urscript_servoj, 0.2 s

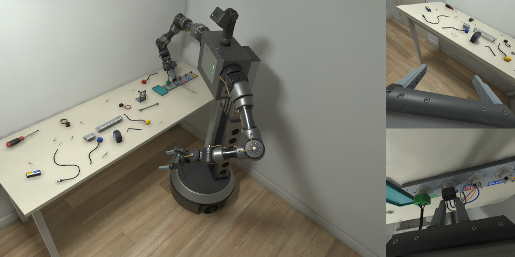R joints 43 82 -95 86 -59 33 -34, 171 -531 67, -32 56 -77, -86 -51 0, 23. L joints -9 63 -21 109 -17 -6 -127, 467 371 122, 68 -47 -55, -55 -83 3, 110. Torso joints 860. Base. Camera 791 1438 1404, -30 -68 -67, -95 29 12
servoj([0.7473, 1.4349, -1.6604, 1.4923, -1.0232, 0.5704, -0.5889]) # right
rq_move(202) # right
servoj([-0.1607, 1.0973, -0.3637, 1.9086, -0.3000, -0.0982, -2.2146]) # left
rq_move(0) # left
set_torso([0.860])
set_base([0.000, 0.000, 0.0000])

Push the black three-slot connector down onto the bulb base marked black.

servoj([0.7476, 1.4353, -1.6600, 1.4929, -1.0242, 0.5704, -0.5882]) # right
rq_move(166) # right
servoj([-0.1607, 1.0957, -0.3644, 1.9064, -0.2994, -0.0968, -2.2163]) # left
set_base([0.000, 0.000, 0.0001])
